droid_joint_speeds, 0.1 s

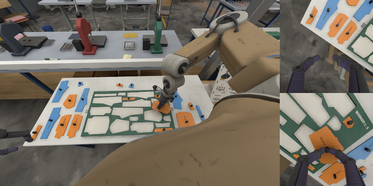R joints 92 43 -119 135 -69 -19 -110, 243 -278 73, 0 0 -100, 32 -95 0, 7, tips 0 -10 146, 0 13 146. L joints 122 54 -127 120 -72 10 -108, 330 363 184, 0 0 -100, 19 -98 0, 33, tips 0 25 146, 0 -25 147. Torso joints 566. Base. Head -28 56. Camera 80 -33 604, 49 -26 -83, -47 -88 0

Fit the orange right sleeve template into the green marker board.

[-0.25, -0.67, 0.00, -0.15, 0.06, -0.22, -0.22, 1.00, 0.000, -0.030, 0.020, 0.000, 0.050, 0.030, 0.00, 0.00, 0.00, 0.01, 0.00, 0.00, 0.02, 0.74, 0.000, 0.000, 0.000, 0.000, 0.000, 0.000, 0.000, 0.000, 0.000, 0.00, 0.00, 0.00]
